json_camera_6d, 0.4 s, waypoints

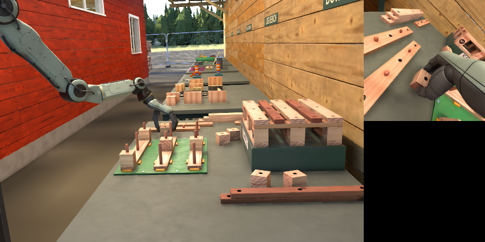R -87 40 1729, 5 97 22, 100 -4 -5, 44, tips 20 27 148, 27 89 150, 5 90 149, -16 85 146. Base. Camera 459, -5 -97 -22
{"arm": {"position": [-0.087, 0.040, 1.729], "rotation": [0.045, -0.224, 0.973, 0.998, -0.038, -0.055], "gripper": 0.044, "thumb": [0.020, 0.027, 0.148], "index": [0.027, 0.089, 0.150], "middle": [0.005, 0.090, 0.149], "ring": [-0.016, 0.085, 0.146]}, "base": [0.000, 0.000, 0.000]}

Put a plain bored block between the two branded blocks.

{"arm": {"position": [-0.090, 0.002, 1.715], "rotation": [0.045, -0.224, 0.973, 0.998, -0.039, -0.055], "gripper": 0.029, "thumb": [0.022, 0.059, 0.138], "index": [0.026, 0.067, 0.145], "middle": [0.006, 0.076, 0.146], "ring": [-0.016, 0.083, 0.146]}, "base": [0.000, 0.000, 0.000]}
